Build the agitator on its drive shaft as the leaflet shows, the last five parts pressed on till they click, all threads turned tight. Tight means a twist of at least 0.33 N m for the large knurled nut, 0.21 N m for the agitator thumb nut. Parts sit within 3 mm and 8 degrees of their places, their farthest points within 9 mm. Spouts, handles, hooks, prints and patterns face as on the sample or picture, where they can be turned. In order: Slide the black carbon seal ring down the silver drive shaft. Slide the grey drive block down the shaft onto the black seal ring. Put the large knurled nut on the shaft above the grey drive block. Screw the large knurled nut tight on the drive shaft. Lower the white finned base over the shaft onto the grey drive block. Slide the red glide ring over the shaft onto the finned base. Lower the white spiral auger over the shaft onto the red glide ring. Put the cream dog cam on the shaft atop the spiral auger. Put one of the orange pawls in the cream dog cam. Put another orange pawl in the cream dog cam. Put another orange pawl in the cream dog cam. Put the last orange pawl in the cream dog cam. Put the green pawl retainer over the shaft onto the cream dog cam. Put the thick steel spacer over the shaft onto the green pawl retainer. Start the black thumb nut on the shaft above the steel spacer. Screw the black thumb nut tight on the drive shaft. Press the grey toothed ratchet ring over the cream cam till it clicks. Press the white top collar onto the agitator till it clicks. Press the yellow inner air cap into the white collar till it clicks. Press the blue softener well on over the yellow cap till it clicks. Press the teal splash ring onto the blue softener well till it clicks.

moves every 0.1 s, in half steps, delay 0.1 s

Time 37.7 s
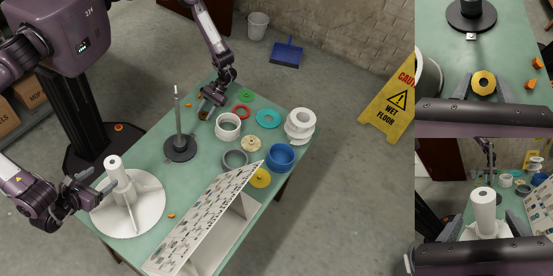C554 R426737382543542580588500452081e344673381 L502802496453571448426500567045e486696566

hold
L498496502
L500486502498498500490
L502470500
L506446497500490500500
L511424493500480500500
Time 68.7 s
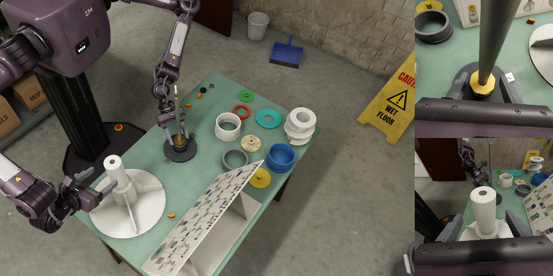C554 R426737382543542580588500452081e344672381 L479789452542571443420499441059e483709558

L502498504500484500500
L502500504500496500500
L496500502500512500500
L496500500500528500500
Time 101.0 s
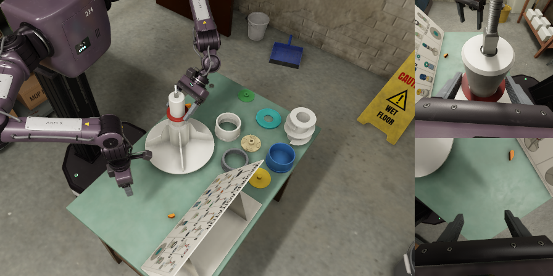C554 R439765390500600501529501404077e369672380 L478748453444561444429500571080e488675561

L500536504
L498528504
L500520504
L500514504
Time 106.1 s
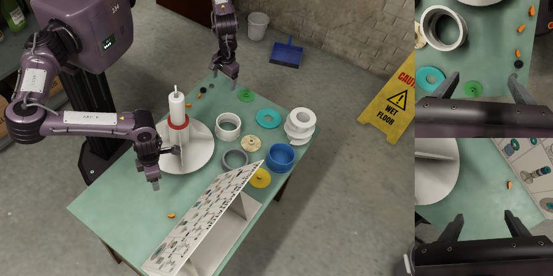C554 R466765397500600501529501404077e397672387 L529766513499600500429499570092e513663578

B513512500
L490494497
hold
hold
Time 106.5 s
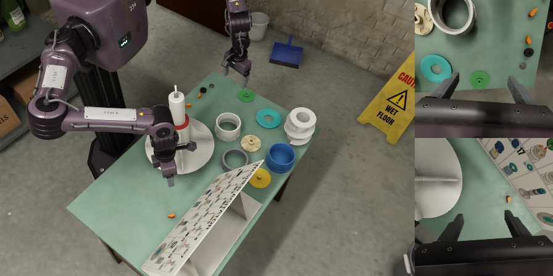C554 R471765399500600500529500404077e401672388 L535765515500600500429500571092e517663580

hold
hold
hold
hold
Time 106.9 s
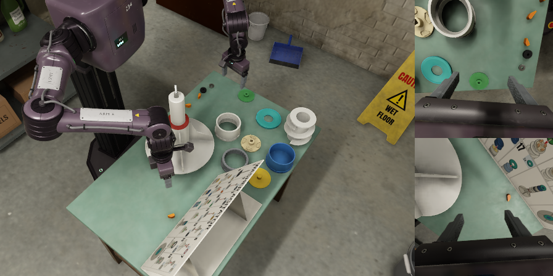C554 R471765398500600501529501404077e401672388 L535765514500600500429500571092e517663579

hold
hold
hold
R501504490500500500460 L510498499502506498518
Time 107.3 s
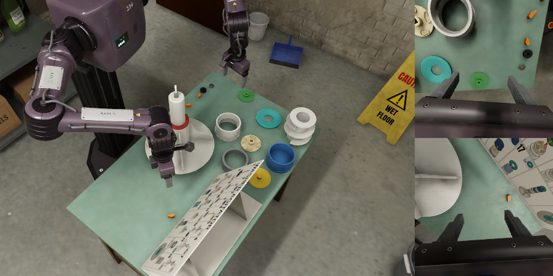C554 R471765399500600501529500404077e401672388 L534765515500600500429500571092e517663579

R502512478500498500460 L524498498504512496500
R503532464500496500460 L547496494507522493500
R506552454500494500500 L567492490509534489500
R505576446498492500460 L588488482510544483500
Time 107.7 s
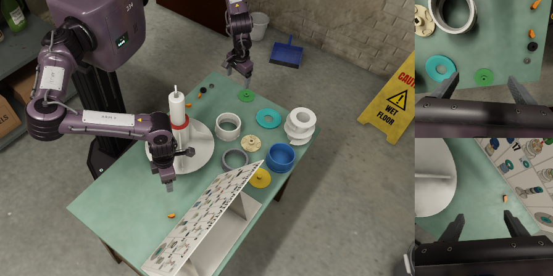C554 R472770392500600501531501405060e403675388 L542764513504600504439500579107e518662572

R505588444498492500469 L603484476510552479500e507502444
R505582448498492500500 L609482472508554477500e505504448
R504566456498494498500 L609482470506554476500e506514456
R503544468500496498500 L608480464504556474500e506518462
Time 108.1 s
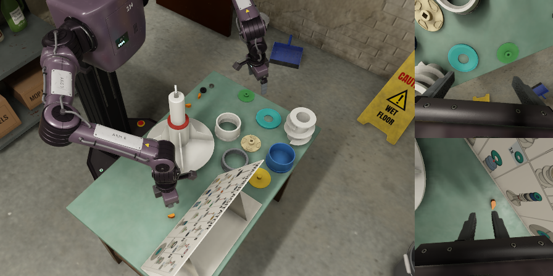C554 R473788380499600500537500407022e410682389 L565761507521597506474500597110e519662562

R502524480 L605482456503556474500e505524466
R501508492498498500500 L602484446499556474500
L594490439496554476500e503530466
L579500431494552477500e503540464
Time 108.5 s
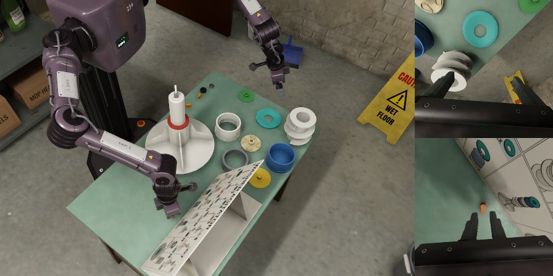C554 R474793376500600500539500408022e412684390 L589758496539592494517500599110e520667555

L563510428492548479500
L539520429490542481500
L518526435491536485500
L504522454493526489500
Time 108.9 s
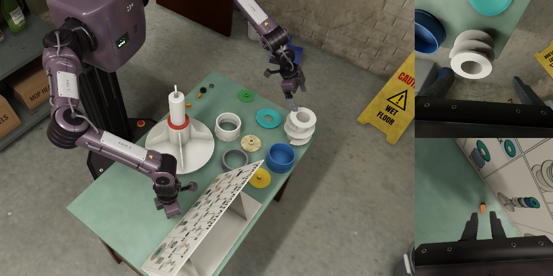C554 R474793376500600500539500408022e412684390 L601761480546585474549500587110e520674549

L499514474495516493500
L497506490
L496502500498502498500
hold
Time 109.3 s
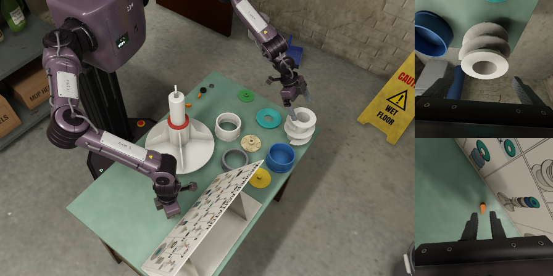C554 R474793376500600500539500408022e412684390 L601764474547582467558499581110e520677548

hold
L498498502
hold
L498504504
L497512506
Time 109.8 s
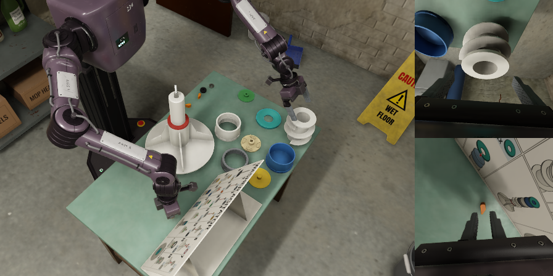C554 R474793376500600500539500408022e412684390 L601764474547582467558499581110e520677548

L497524506e501532492
L498536504498500502500
L500540504
L504528498
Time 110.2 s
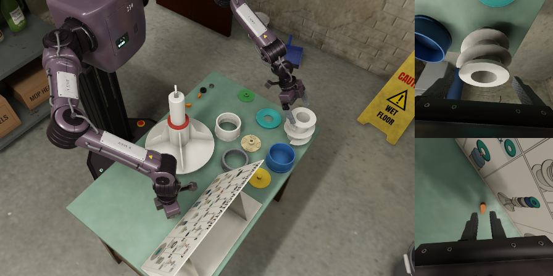C554 R474793376500600500539500408022e412684390 L601772475546582466558501581110e520683547

L511516495
L515504491
L513500491
L511496493
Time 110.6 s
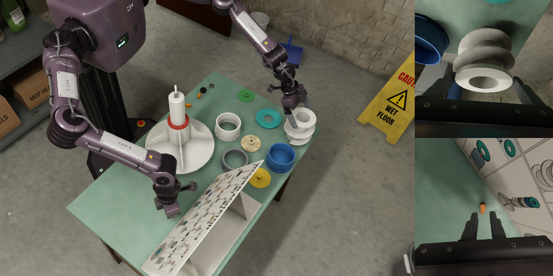C554 R474793376500600500539500408022e412684390 L605774472546582466558501581110e518687541

L504498498500500498481
L500498502
hold
hold
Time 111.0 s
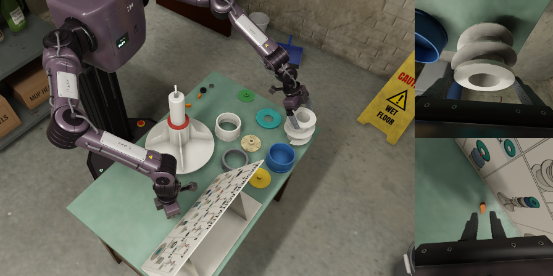C554 R474793376500600500539500408022e412684390 L606774472547582466558500581110e518688539

hold
hold
L496490504
L496476504
L498450502
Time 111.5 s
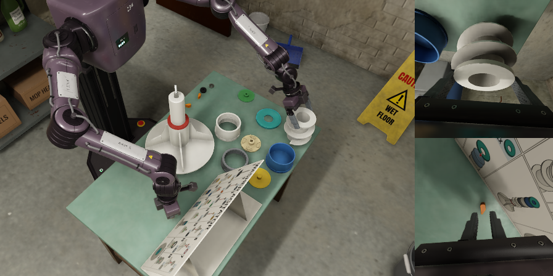C554 R474793376500600500539500408022e412684390 L606773471547582467558500581106e518687540

L496422504
L492396503
L490382503
L484376500
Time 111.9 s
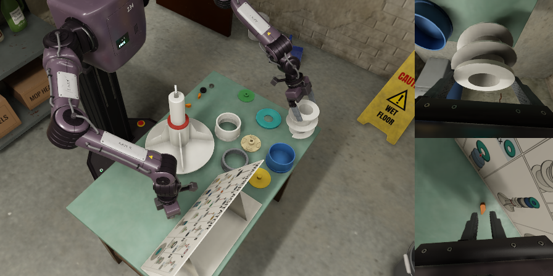C554 R474793376500600500539500408022e411684390 L605756471547582467558500581106e519674546

L478374500
L472376499
L464378497500502500500
L456382496
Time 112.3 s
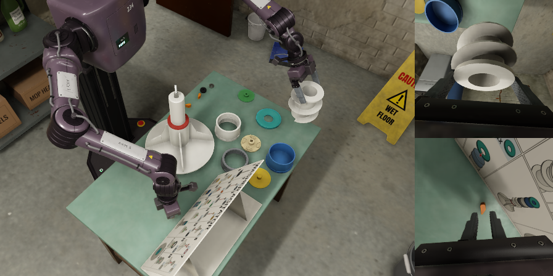C554 R474793376500600500539500408022e412684390 L600729471547582467558500581106e518659552

L446384493e481442508
L436390492e477442508
L429396491e477448508
L419406490e477454506
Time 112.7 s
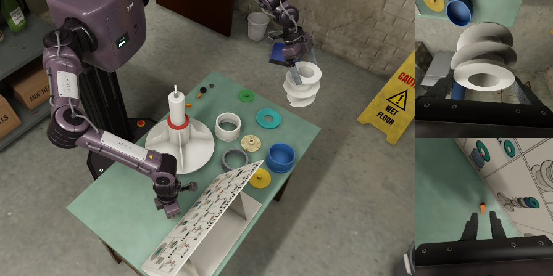C554 R474793376500600500539500408022e412684390 L588704469547582466559500581106e513646556

L411412487e475456506
L403424487500502500500e475460506
L395432486e476462504
L389442485e474464499
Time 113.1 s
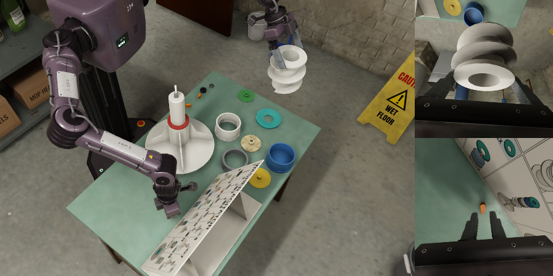C554 R474793376500600500539500408022e412684390 L568686466546582466559500580106e507636559

L385450483e464456497
L381460482e458452494
L379466482500502502500e453452491
L377474482e447452489
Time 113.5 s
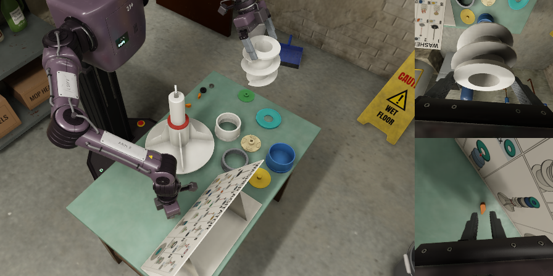C554 R474793376500600500539500408022e412684390 L543676462546582466560500580106e498625559

L379480484e449458485
L379486484e458468480
L377492484e464476474
L377496482500502500500e465480468
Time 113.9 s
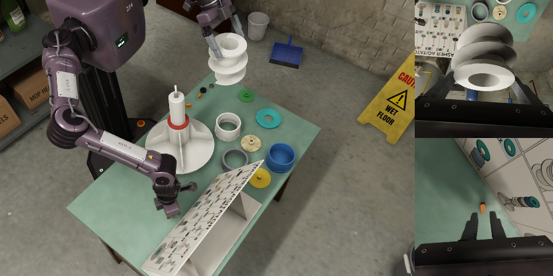C554 R474793376500600500539500408022e412684390 L516673458546582465560500580106e487617556

L377498482e447472469
L383502485e443472470
L397502488e455482469
L420502492
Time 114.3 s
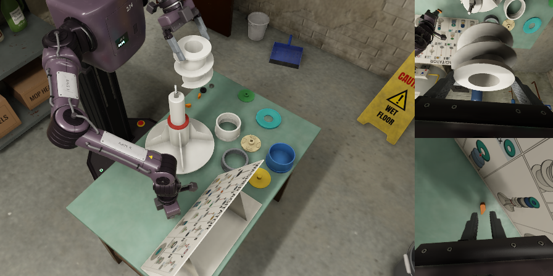C554 R474793376500600500539500408022e412684390 L489673454546582465561500579106e476612550

L450502495
L474500499
hold
L496498504
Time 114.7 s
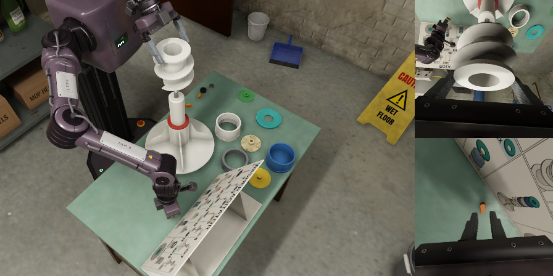C554 R474793376500600500539500408022e412684390 L480674453545582465561500579106e473611547

hold
hold
hold
L500496504
L501496506
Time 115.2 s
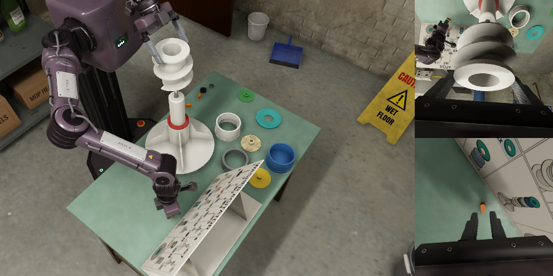C554 R474793376500600500539500408022e412684390 L479674453545582465561500579106e473611547

hold
hold
hold
L498508502
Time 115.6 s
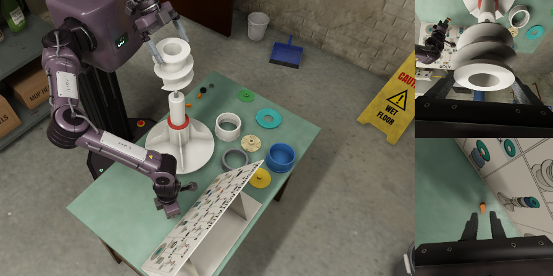C554 R474793376500600500539500408022e412684390 L480674453545582465561500579106e473611548

L500520502
L500534504
L500544504
L498550504
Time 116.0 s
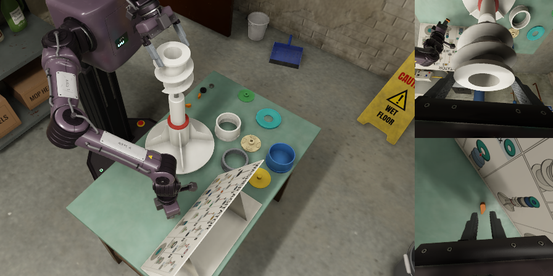C554 R474793376500600500539500408022e412684390 L480680453545582465561500579106e476613545

L498548504
L498538504
L498528504e505504488
L500522504e503504492
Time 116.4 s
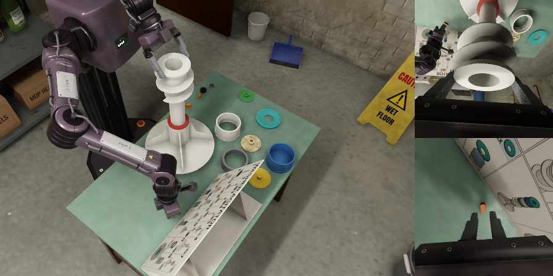C554 R474793376500600500539500408022e412684390 L480690453545582465561500579106e478615542

L500522504e505506490
L498526504
L498530504
L498540504
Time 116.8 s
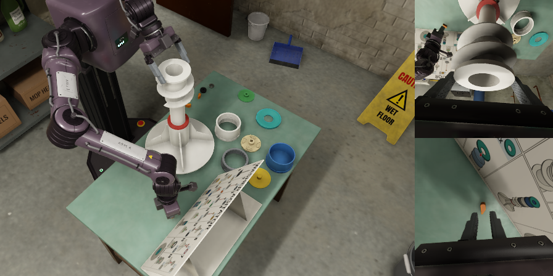C554 R474793376500600500539500408022e412684390 L480696453545582465561500579106e480616540

L500544504
L498546504
L498546504
L498546504
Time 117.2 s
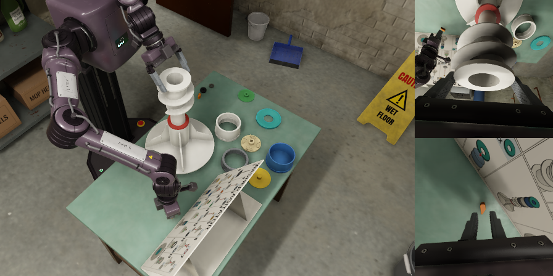C554 R474793376500600500539500408022e412684390 L480707453545582465561500579106e482619535

L498546504e504514476
L500546504e503514474
L498544504e504516474
L498540504e504516476
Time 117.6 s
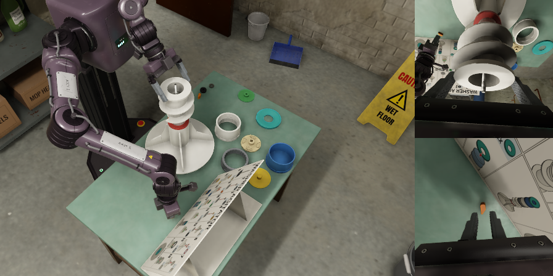C554 R474793376500600500539500408022e412684390 L480718453545582465561500579106e482622529

L498530504
L500522504
L500514504
L498506504
